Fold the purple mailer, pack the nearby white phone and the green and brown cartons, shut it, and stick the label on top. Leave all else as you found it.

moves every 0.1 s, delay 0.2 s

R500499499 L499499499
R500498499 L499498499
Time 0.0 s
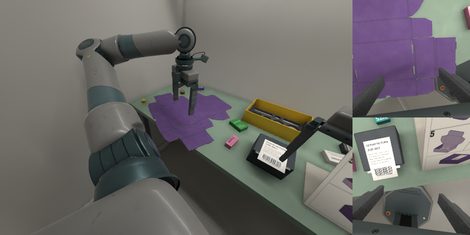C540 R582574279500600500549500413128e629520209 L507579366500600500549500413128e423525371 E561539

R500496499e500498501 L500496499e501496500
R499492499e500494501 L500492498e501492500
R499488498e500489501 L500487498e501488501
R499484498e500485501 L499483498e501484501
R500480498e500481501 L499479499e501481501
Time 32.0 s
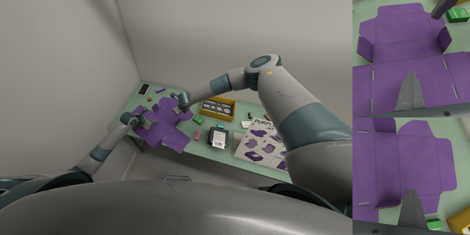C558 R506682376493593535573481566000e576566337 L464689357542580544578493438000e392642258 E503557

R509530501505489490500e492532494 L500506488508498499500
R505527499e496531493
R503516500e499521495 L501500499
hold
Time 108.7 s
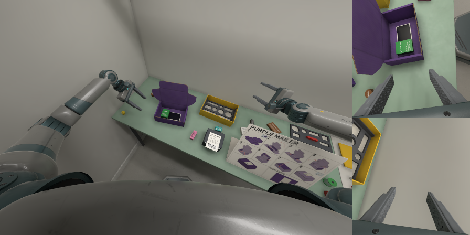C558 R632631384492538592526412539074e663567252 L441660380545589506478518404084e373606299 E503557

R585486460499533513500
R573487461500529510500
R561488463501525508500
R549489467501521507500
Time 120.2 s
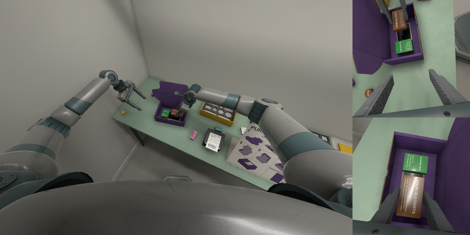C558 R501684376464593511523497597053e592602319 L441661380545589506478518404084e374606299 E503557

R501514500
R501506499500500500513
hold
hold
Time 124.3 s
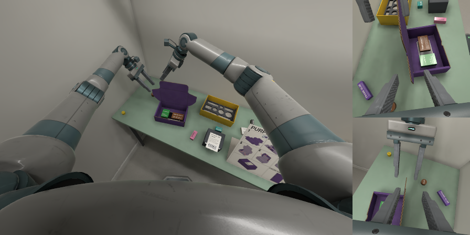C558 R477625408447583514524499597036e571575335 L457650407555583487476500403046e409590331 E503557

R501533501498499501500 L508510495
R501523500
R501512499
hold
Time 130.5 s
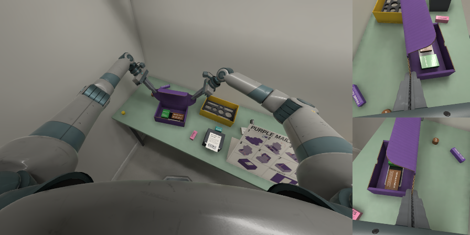C558 R528658390445583511523502597002e614593313 L461658406554583486477498403002e412593330 E503557

R497499492501521499500 L499498490501478500500e462524473
R496499490501523499500 L499498489501477500500
R496499491501523500500 L500498489501477500500
R496500491501523500500 L501499490501477500500
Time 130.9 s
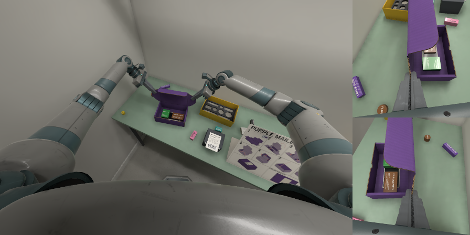C558 R527658389448583521539501592002e617594310 L461658404556583496494499400002e404599324 E503557

R495500492501523500500 L501499490501476500500
R494500492502523500500 L501499489501476500500
R493500492502523500500 L501499489502476499500
R493500491503523500500 L502499489502477499500
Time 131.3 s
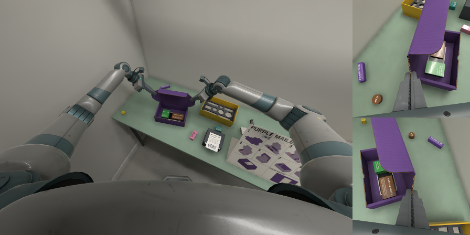C558 R526658387456583536562499578002e620597307 L461658401555583513522501402002e393606314 E503557

R493500491503523500500e486520497 L503500489502477499500
R493501492504523500500 L504500489502477498500
R493501493504523500500 L504501489503477498500
R493501493505523500500 L504501489503478498500
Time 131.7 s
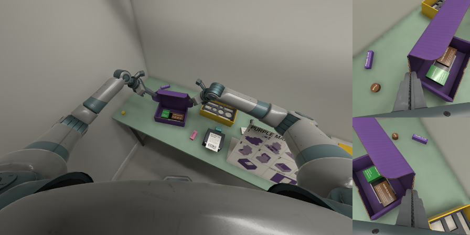C558 R524658384468581549581497558002e617603304 L462658398550581530548503412002e386612305 E503557

R493501493505522500500 L505501490503478497500
R493502493506522501500 L505501490504478497500
R493502493506522501500 L506501490504478496500
R493503493507522501500 L506502490504478496500
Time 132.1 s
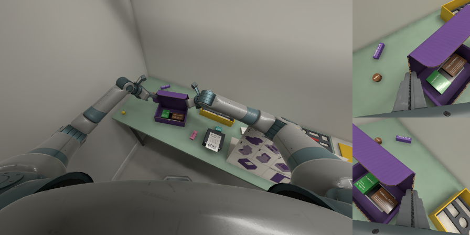C558 R522658382483578560594495534002e610611303 L463658395542578547570505429002e384618297 E503557

R492503494507522501500e465523497 L506502490504479495500
R492503494507521502500 L506503490504479495500
R492503494507521502500 L506503491505479495500
R492504494508521502500 L507503491505479494500
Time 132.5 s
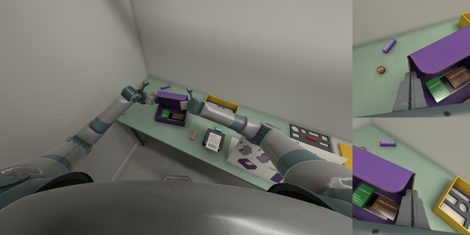C558 R519659380498573568600495507002e600620301 L464659392531573561587505450002e388627289 E503557

R493504494508521503500 L507503491505479493500
R493505493510520503500 L506504490506480493500
R494508490514514501500 L504507488511486493500
R495512486519507498500e487518482 L501511485517493493500
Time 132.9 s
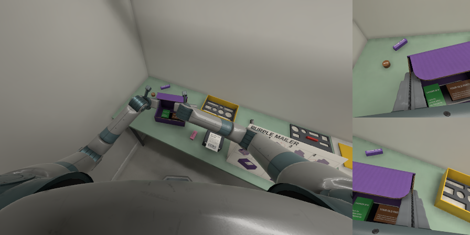C558 R517660379514567573598499482002e587628299 L465660390518566572597501474002e398638280 E503557

R496515483522502495500e496517479 L498514483521498494500
R496516482524500493500e497516478 L498515482523500494500
R497517484524500493500 L498516484524501494500
R497519485524500493500 L498517485524501495500
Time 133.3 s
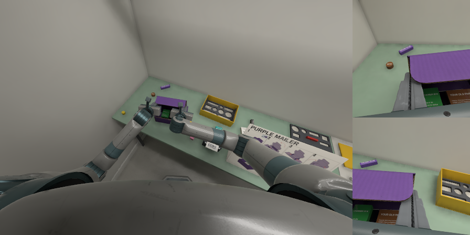C558 R515664375522550584596504473002e581634294 L465663386515549586599498484002e404646264 E503557

R498521487524500493500 L499518486524501495500
R498521488523500493500 L500519486522501495512
R499516491516500495500 L501516488515501496500
hold
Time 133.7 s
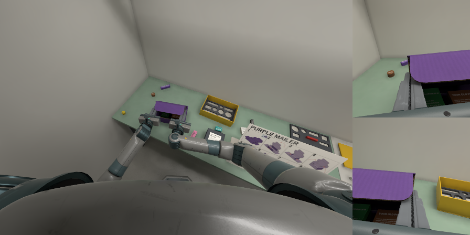C558 R514670371524522594596505474002e579639287 L464669382518521596598496482002e413652243 E503557

hold
L500503494
L496499476
L490495459499500501500
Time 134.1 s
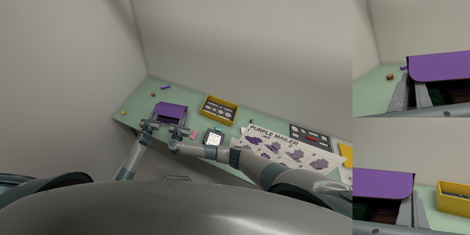C558 R513673369525511596597505474002e575642283 L464672380519511597598495481014e427655233 E503557

L478491463496502502500
L467488481492504504500e426483501
L466482505487506506500e407476535
L475477519483509508495e403467561
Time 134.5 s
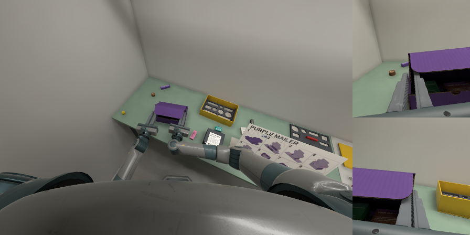C558 R513673370525511596597504475002e575642284 L460670370520514597598496480014e421653224 E503557

L490471526480510509500
R501500500 L503469527479511510492
L516471524479511510500
L526476519479511510500
